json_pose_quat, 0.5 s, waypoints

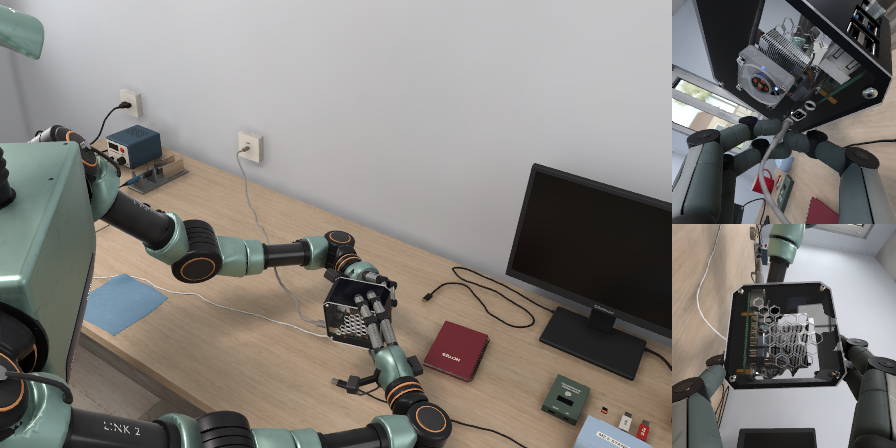R 566 132 188, -13 99 8, -17 -10 98, 98, tips 0 -58 146, 12 57 147, -12 57 147. L 611 175 161, 20 -98 3, -37 -10 -92, 0, tips 0 8 127, 12 -10 130, -12 0 126. Camera 318 -655 915, 19 82 -54, 98 -19 5
{"right": {"position": [0.566, 0.132, 0.188], "rotation": [0.019, -0.104, 0.669, 0.735], "gripper": 0.098, "thumb": [0.000, -0.058, 0.146], "index": [0.012, 0.057, 0.147], "middle": [-0.012, 0.057, 0.147]}, "left": {"position": [0.611, 0.175, 0.161], "rotation": [0.069, 0.206, -0.666, 0.713], "gripper": 0.000, "thumb": [0.000, 0.008, 0.127], "index": [0.012, -0.010, 0.130], "middle": [-0.012, 0.000, 0.126]}}

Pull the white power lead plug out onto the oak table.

{"right": {"position": [0.564, 0.133, 0.188], "rotation": [0.020, -0.103, 0.670, 0.735], "gripper": 0.083, "thumb": [0.000, -0.022, 0.144], "index": [0.012, 0.026, 0.146], "middle": [-0.012, 0.027, 0.146]}, "left": {"position": [0.617, 0.186, 0.165], "thumb": [0.000, -0.007, 0.117], "index": [0.012, 0.009, 0.119], "middle": [-0.012, 0.006, 0.122]}}
